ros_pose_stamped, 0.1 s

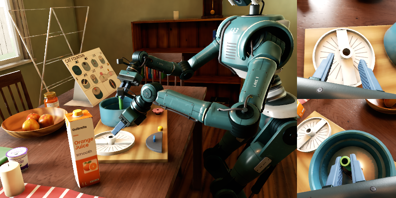R 609 31 882, 44 53 -72, 77 -64 0, 17. L 576 279 837, 64 -23 -73, -34 -94 0, 52. Base. Camera 386 1183 1262, 8 -94 -33, -100 -6 -5
right_pose: {position: {x: 0.6094, y: 0.0308, z: 0.8823}, orientation: {x: -0.839, y: -0.397, z: -0.337, w: 0.157}}
right_gripper: {position: 0.0168}
left_pose: {position: {x: 0.5760, y: 0.2785, z: 0.8371}, orientation: {x: 0.917, y: -0.159, z: 0.362, w: 0.060}}
left_gripper: {position: 0.0522}
base: {forward: 0.0000, left: 0.0000, turn_left: 0.000}

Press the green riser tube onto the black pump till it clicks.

right_pose: {position: {x: 0.6094, y: 0.0308, z: 0.8693}, orientation: {x: -0.840, y: -0.397, z: -0.337, w: 0.157}}
right_gripper: {position: 0.0000}
left_pose: {position: {x: 0.5760, y: 0.2786, z: 0.8371}, orientation: {x: 0.917, y: -0.159, z: 0.362, w: 0.060}}
base: {forward: -0.0001, left: -0.0002, turn_left: 0.000}
